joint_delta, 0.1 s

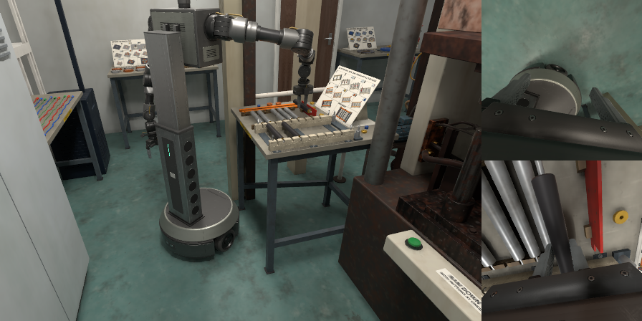R joints 75 56 -103 83 -64 -5 -119, 490 -481 951, 0 0 -100, 82 -57 1, 29. L joints 1 29 -122 45 15 -18 -146, -20 385 561, 0 0 -100, 98 17 0, 110. Torso joints 924. Base. Camera -1109 -1338 1549, 67 57 -48, 64 -77 -2

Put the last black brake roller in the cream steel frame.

R491573497540516497465492 L499499500496501503501500 B500500500
